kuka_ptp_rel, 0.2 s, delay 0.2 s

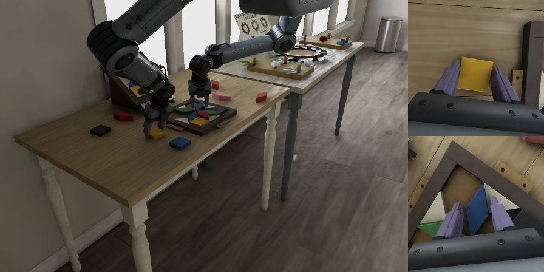R joints 20 14 -57 84 -31 -86 -54, 419 -64 40, 28 -25 -93, -67 -75 0, 49. L joints 38 48 -89 100 -24 -47 -77, 412 211 28, 40 -4 -92, -9 -100 0, 56. Torso joints 577. Base. Camera -481 926 603, 58 -66 -48, -76 -65 -2

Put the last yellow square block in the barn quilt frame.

R: PTP_REL {A1 -0.79, A2 -0.18, A3 1.67, A4 1.64, A5 -0.81, A6 -1.60, A7 -0.61}
R: GRIP(49.0)
L: PTP_REL {A1 0.33, A2 0.82, A3 0.89, A4 1.74, A5 -1.94, A6 -0.67, A7 1.17}
L: GRIP(46.0)
